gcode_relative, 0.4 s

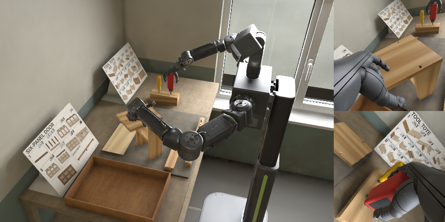R 562 -402 996, 0 0 -100, 100 5 0, 62, tips 12 2 104, 18 77 106, 3 77 105, -10 77 102, -23 78 91. L 535 245 1139, -24 -25 -94, -77 64 3, 41, tips 13 -3 104, 13 -76 105, 5 -36 62, -8 -33 55, -18 -33 50. Base. Camera 62 1453 2134, 22 -78 -58, -96 -28 2

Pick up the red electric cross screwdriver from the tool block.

T1 G91 G1 X0.3 Y-0.3 Z-3.4 A0.0 B0.0 C0.0 S62.3
T1 M100 (middle) 0.0 -1.4 0.0
T1 M100 (ring) 0.0 -1.7 0.1
T1 M100 (little) 0.0 -1.9 0.5
T2 G91 G1 X0.0 Y0.0 Z0.0 A0.0 B0.0 C0.0 S41.6
